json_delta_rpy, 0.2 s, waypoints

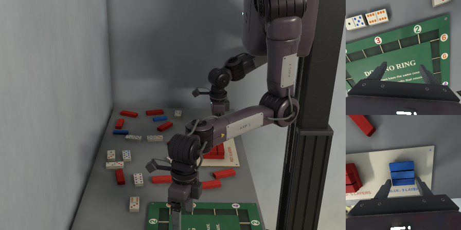R 191 -202 33, 0 0 -100, 0 -100 0, 67. L 322 439 76, 0 0 -100, -34 -94 0, 90. Base. Camera 330 1409 813, 2 -91 -41, -100 -2 0

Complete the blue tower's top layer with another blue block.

{"right": {"position": {"x": -0.1, "y": -0.1, "z": -0.2}, "rotation": {"roll": 0.1, "pitch": -0.1, "yaw": 0.0}, "grip": 0.68}, "left": {"position": {"x": 0.1, "y": 0.1, "z": 0.0}}}
